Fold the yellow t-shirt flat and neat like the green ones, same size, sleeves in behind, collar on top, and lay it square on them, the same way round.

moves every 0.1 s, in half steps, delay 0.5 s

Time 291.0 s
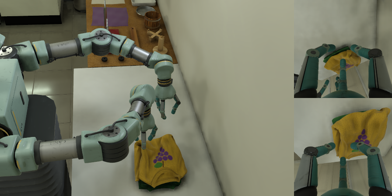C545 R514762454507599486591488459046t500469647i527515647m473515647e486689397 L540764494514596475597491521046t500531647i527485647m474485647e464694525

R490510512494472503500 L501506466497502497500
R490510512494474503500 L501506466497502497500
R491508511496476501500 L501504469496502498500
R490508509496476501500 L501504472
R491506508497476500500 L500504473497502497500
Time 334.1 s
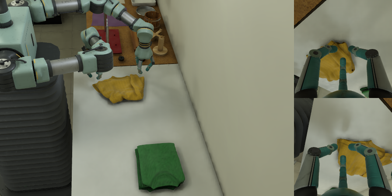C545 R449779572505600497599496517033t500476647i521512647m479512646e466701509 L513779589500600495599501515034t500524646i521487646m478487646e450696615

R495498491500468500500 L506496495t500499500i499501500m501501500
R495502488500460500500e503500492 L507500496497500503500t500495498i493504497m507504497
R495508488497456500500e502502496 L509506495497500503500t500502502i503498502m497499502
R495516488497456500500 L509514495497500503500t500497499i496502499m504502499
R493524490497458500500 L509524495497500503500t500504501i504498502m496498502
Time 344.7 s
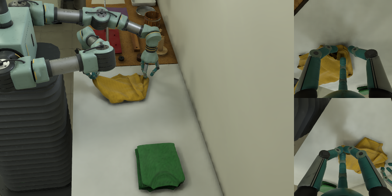C545 R448773563506600497591496542001t500493648i507505648m492503647e469694502 L520786590495599486599507515032t500524647i521488646m479488647e454707603

L469472499
L465474497503500500500
L462478497503500500500
L460484498504500502500
L458488498
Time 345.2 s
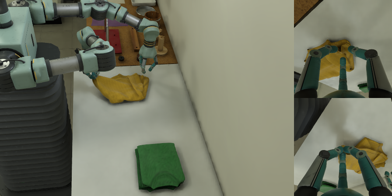C545 R448773563506600497591496542001t500493648i507505648m492503647e469694502 L516778590495599489599507515032t500524647i521488646m479488647e452699612

L456492497503500500500
L456496497503500500500
L459498497503500500500
L462500497503500500500
L466500496
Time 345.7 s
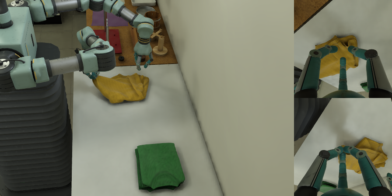C545 R448773563506600497591496542001t500493648i507505648m492503647e469694502 L509774590495600492599506515032t500524647i521488646m479488647e448693620

L478498496
hold
hold
hold
L497498497
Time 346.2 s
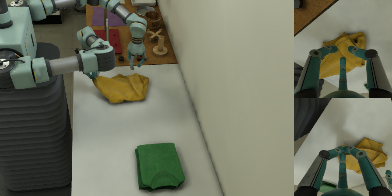C545 R448773563506600497591496542001t500493648i507505648m492503647e469694502 L500774590496600494599505515032t500524647i521488646m479488647e444690627

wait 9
L497496497501500499500t500498499i499501500m503502499
L494496497502500496500t500494498i494504498m508505497
L490498495503500492500t500498499i499501499m503501499
L489500494502498487500t500495498i494504497m506504497
L486508491502500485500t500502501i501499501m497498501
L486516491502500485500
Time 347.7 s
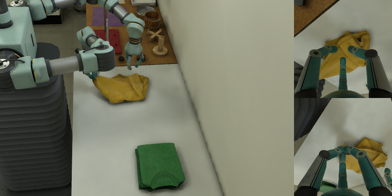C545 R448773563506600497591496542000t500493648i507505648m492503647e469694502 L498774590495600494599505515032t500523647i521488646m479488647e443690627

L485530492502500487500
L488540492502500487500m498499501
L492548494
L494550497500500494500
L497548497
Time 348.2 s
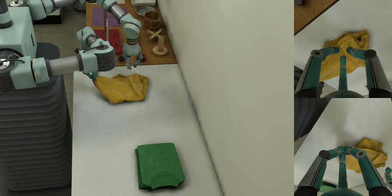C545 R448772563506600497591496542000t500493648i507505648m492503647e469694502 L497775589504600495599497516022t500520646i517490645m484491645e441690631

L496544498
L497534497
L499522499
L497510497
hold
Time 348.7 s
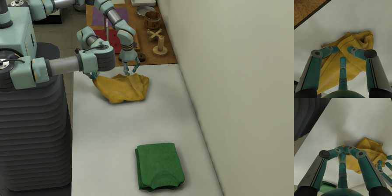C545 R448773563506600497591496542000t500493648i507505648m492503647e469694502 L495785588510599496598490516027t500521646i518489646m481489646e440697632

hold
hold
Lt500496500i498502500m503502500
Li497502500m504502500
L500498497t500495500
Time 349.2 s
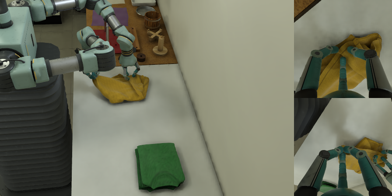C545 R448773563506600497591496542000t500493648i507505648m492503647e469694502 L495792588511599496598490516027t500521646i518489646m481489646e441700631

Lt500495500i497502500m504502500
Li497502500m504502500
L499496499t500495500i497502500m504502500
Lt500495500i496502500m504503500
Lt500495500m504503500
Lt500495500i496502500m504503500
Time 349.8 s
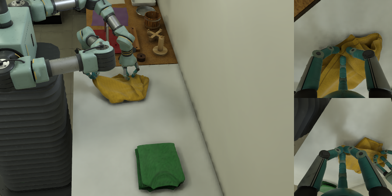C545 R448773563506600497591496542000t500493648i507505648m492503647e469694502 L495792588511599496598490516020t500517646i516491646m484491646e441700631

Lt500495500i496502500m505503500
Lt500494499i496502500m505503499
Lt500493499i495503500m506504499
Lt500493499i495503500m507505499
Lt500498498i494504499m502503498
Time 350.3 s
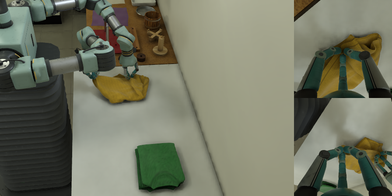C545 R448773563506600497591496542000t500493648i507505648m492502647e469694502 L495792588511599496598490516008t500510647i511493646m489494647e441700631

Lt500498498i493504499
Li493504498
Lt500492497i494504496m509507496
Lt500486493i487508490m517511490
Lt500481489i480512484m524515484
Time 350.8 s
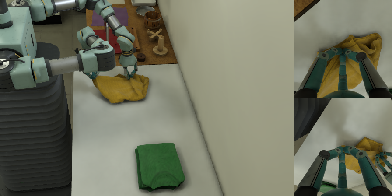C545 R448772563506600497591496542000t500493648i507505648m492501647e469694502 L495791588511599496598490516003t500507649i508495648m492493649e441700631

Lt500480488i480512483m524515482
Li480512484
hold
L500498497
Li481512485
L501496499
L501496499
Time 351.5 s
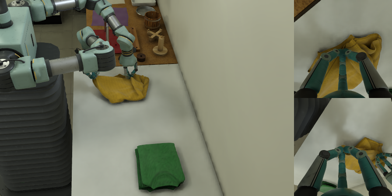C545 R448773563506600497591496542000t500493648i507505648m492501647e469694502 L495792588511599496598490516000t500507648i503497646m493495648e441700631

L503496497
hold
hold
hold
L500488497
L501480499501500501500
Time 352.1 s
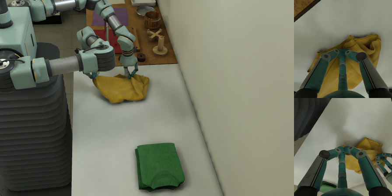C545 R448773563506600497591496542000t500493648i507505648m492501647e469694502 L496791588511599496598490516000t500507648i503497646m493495648e441700631

L504472496
L506470495500500503500
L507468493
L512468495498500504500
L516470494
L519474491500500503500
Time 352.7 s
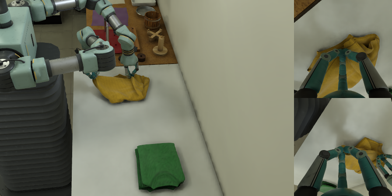C545 R448773563506600497591496542000t500493648i507505648m492501647e469694502 L497789588510599496598491516000t500507648i503497646m493495648e442699630

L520478490500500503500
L520482490
L519486491500500503500
L516488491
L510492493
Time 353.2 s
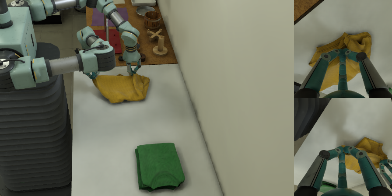C545 R448773563506600497591496542000t500493648i507505648m492501647e469694502 L500783587508600496599493516000t500507648i503497646m493495648e443696628

hold
hold
hold
hold
R499488496 L500484494
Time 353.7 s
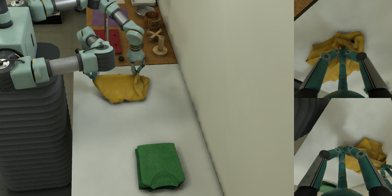C545 R448773563506600497591496542000t500493648i507505648m492501647e469694502 L504780585506600495599495516000t500507648i503497646m493495648e446695624

R500478492501500501500 L500470489
R502468490 L504454480501500499500
R502464487503500503500 L504448475
R503462486 L505446471500500497500
R505460482503500503500 L506444468500500497500
R505462479e507484472 L507448463500500497500
R504464478501500504500e507488472 L509448459
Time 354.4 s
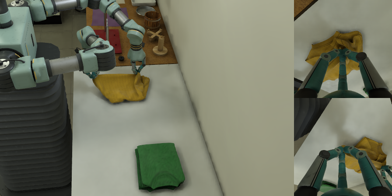C545 R448770562505600497591496541000t500493648i507505648m492501646e469692500 L505778585506600495599495516000t500507648i503497646m493495648e446693623

R505468476e507488469 L509454456500500497500
R504470475501500504500e507488466 L509456456
R504474475 L508464455502500496500
R504476475 L507468458
R505480476501500501500 L506472459
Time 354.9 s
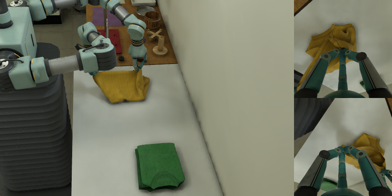C545 R449762559503600499591497541000t500493648i507505648m492501646e471688495 L507766578508600496599493516000t500507648i503497646m493495648e448686619

R502486479 L506480465
R501490486500500503500 L502488476
hold
hold
L497496500
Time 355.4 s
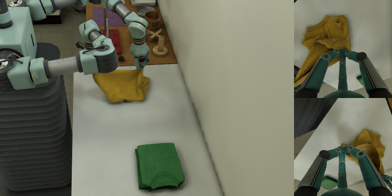C545 R451757554501600500591499541000t500493648i507505648m492501646e472684488 L510758568510599496598491516000t500507648i503497646m493495648e450681612

L497496500500500497500
hold
hold
L497498497500500500500
hold
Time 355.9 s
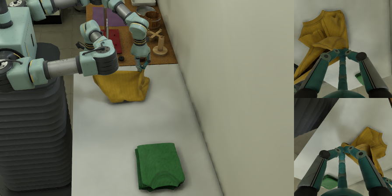C545 R451755551500600500591500541000t500493648i507505648m492501646e472684486 L510756565510599496598491516000t500507648i503497646m493495648e451681610

hold
R499498499501500499500 B500498500
B500488500
B500473500
B500458501
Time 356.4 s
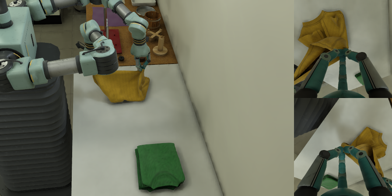C545 R451755552500600500591500541000t500493648i507505648m492501646e472684486 L510756565511599496598490516000t500507648i503497646m493495648e451681610

B500447501
L499496487 B500441501
B500441500
B500447500
B500458501
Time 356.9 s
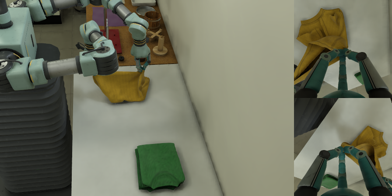C545 R452756547500600499591500542000t500493648i507505648m492501646e474684476 L511756560511599495598490516000t500507648i503497646m493495648e452681601

B500473501
B500488500
hold
hold
hold
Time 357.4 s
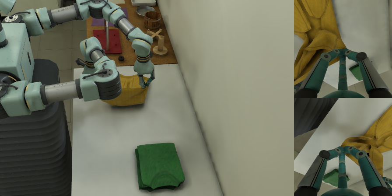C545 R457755516500600501591500542000t500493648i507505648m492501646e478684450 L516756529511599497598490516000t500507648i503497646m493495648e456681574

hold
hold
hold
hold
hold
